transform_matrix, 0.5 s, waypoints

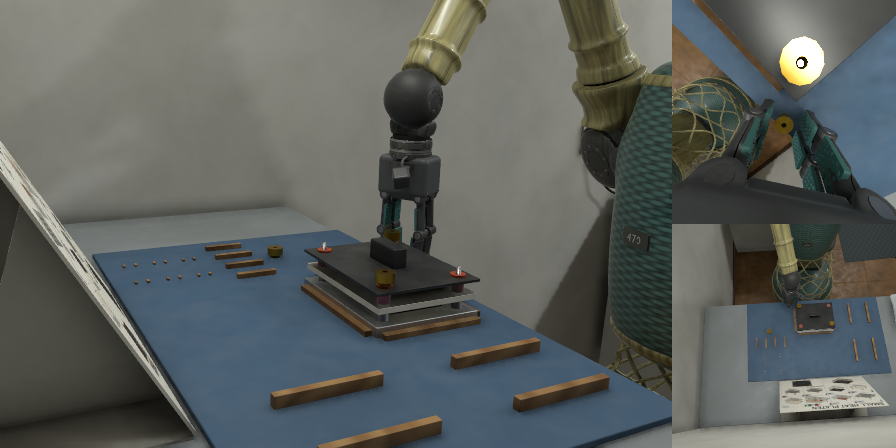R 580 -53 38, -1 0 -100, 66 -75 0, 36. Base. Camera 990 931 342, -28 -93 -24, -96 28 3
matrix: 0.748 0.663 -0.009 0.580 0.663 -0.748 -0.002 -0.053 -0.008 -0.005 -1.000 0.038; gripper: 0.036
base: 0.000 0.000 0.000

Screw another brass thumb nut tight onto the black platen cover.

matrix: 0.748 0.663 -0.007 0.580 0.663 -0.748 0.000 -0.054 -0.005 -0.004 -1.000 0.030
